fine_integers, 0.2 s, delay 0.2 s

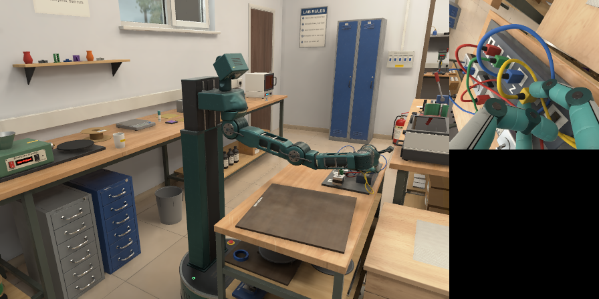R 672 186 72, -2 75 -66, 1 -66 -75, 23, tips 0 28 112, 14 8 150, -14 8 151. Base. Camera 860 -1283 593, -52 80 -30, 84 54 -2
67221,18628,7194,-22926,-160,138,2306,0,2762,11166,1391,803,15043,-1370,791,15066,0,0,0

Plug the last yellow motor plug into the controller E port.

67227,18634,7457,-22921,-150,143,793,0,2751,11172,624,372,14473,-601,359,14488,4,0,1
